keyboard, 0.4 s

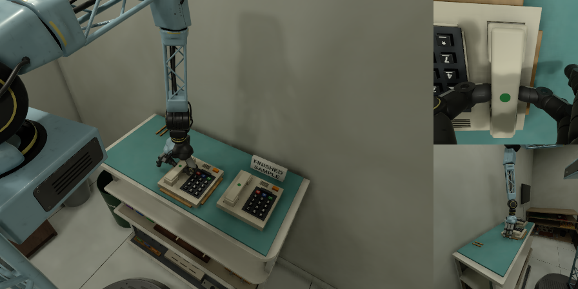R -134 844 760, -4 100 2, -84 -4 53, 29, tips 0 -29 157, 30 95 176, 0 24 159, -30 95 177. Base. Camera 896, 2 68 74, 100 -3 0

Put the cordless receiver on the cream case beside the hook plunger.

> r12 s1 x15
